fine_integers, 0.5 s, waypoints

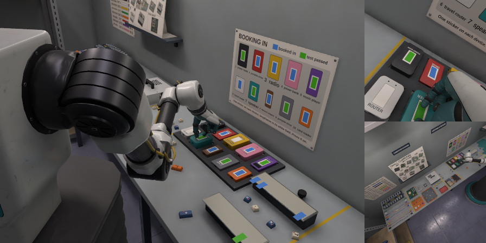R 607 -277 51, 5 19 -98, 62 -78 -12, 9, tips 15 29 124, 16 63 125, 6 43 74, -10 40 66, -21 39 60. Base. Camera -338 -344 634, 86 13 -49, 15 -99 1
60697,-27658,5145,-28100,-9691,-1674,895,1489,2926,12418,1573,6302,12532,646,4339,7404,-966,4046,6600,-2133,3915,5964,0,0,0

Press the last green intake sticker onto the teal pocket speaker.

60628,-27682,4450,-26631,-8952,-663,937,1506,2950,12487,1442,6484,12572,642,4339,7413,-967,4046,6609,-2152,3918,5977,10,13,3
